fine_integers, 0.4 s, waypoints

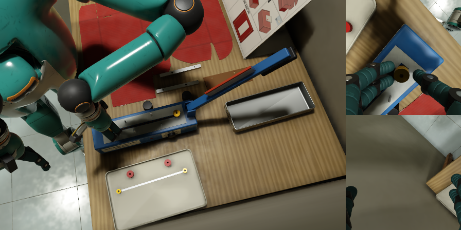R 391 -91 285, 20 -43 -88, -27 84 -48, 126, tips 0 -75 146, 12 74 147, -12 74 147. L 325 120 96, 1 0 -100, -96 -29 -1, 25, tips 0 22 145, 12 -20 147, -12 -21 147. Base. Camera 643 172 829, -30 17 -94, 58 81 -5
39147,-9065,28451,-4813,28809,-7177,12610,0,-7491,14558,1152,7364,14673,-1151,7364,14673,32475,11988,9595,-25165,18748,-179,2534,0,2172,14550,1151,-2032,14664,-1152,-2111,14698,0,0,0

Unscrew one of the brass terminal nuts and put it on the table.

39142,-9067,28484,-4810,28799,-7172,12610,0,-7487,14560,1152,7361,14675,-1151,7361,14675,32541,12100,9593,-14577,27736,-166,2543,0,2105,14547,1152,-2011,14657,-1151,-2122,14693,-7,3,3
